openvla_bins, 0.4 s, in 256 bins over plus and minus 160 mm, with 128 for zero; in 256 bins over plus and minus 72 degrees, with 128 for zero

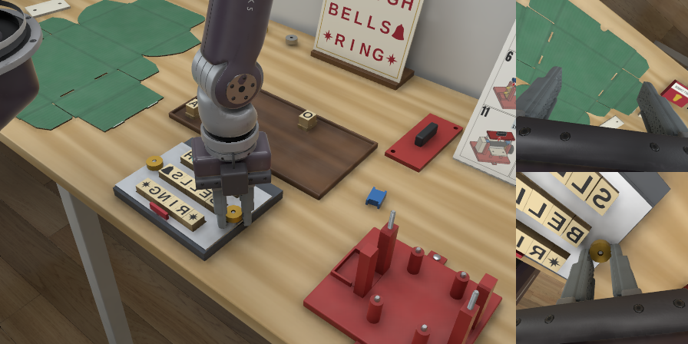R -33 58 782, 0 75 66, 99 -9 10, 23. L -500 -354 930, 1 75 66, -95 -19 23, 94. Base. Camera 1396, -1 -75 -66

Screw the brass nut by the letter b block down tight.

131 127 129 127 92 97 104 128 128 128 128 128 128 255 128 128 128
